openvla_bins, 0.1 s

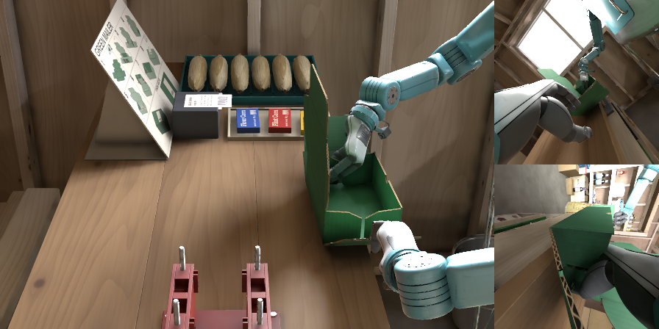R 164 26 1501, -73 62 28, 7 47 -88, 0, tips 12 40 123, 20 52 125, 4 51 124. L 221 160 1127, -8 49 87, 6 87 -49, 47, tips 15 -16 125, 21 -78 125, 4 -78 125. Base. Camera 772, 0 -88 -48

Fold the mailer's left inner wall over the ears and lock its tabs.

128 128 128 128 128 128 0 128 128 128 128 128 128 128 128 128 127 125 137 128 128 128 135 128 128 128 128 128 128 128 127 128 128 128 128
